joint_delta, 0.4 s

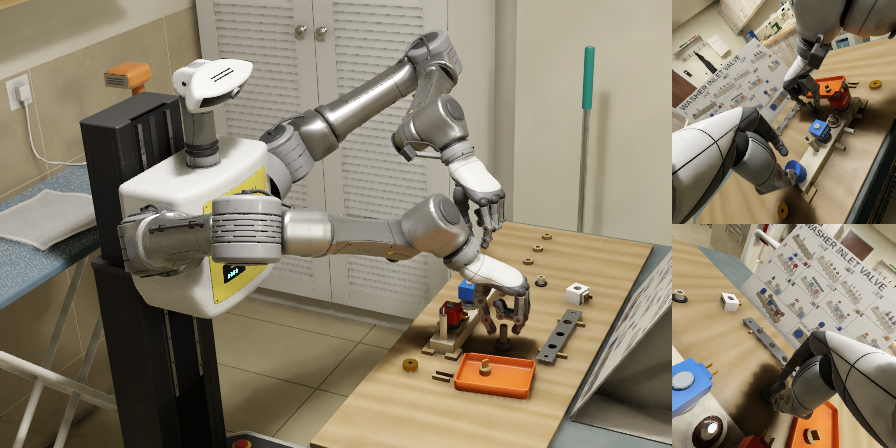R joints 108 52 -102 112 66 -51 79, 688 -49 57, 4 1 -100, 96 29 4, 13, tips 15 30 134, 17 71 136, 7 48 78, -11 44 71. L joints 108 72 -88 132 75 -58 67, 577 113 131, 4 -2 -100, -90 43 -4, 12, tips 15 -30 134, 16 -70 136, 7 -47 81, -11 -44 72. Torso joints 534. Base. Camera 1184 -1477 954, -45 79 -42, 88 47 -6

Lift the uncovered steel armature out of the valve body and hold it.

R530515520503553491456499t500500500i500499500m500500501r500500500 L500500500500500500500501t500500500i500500500m500500500r500500499 B500500500
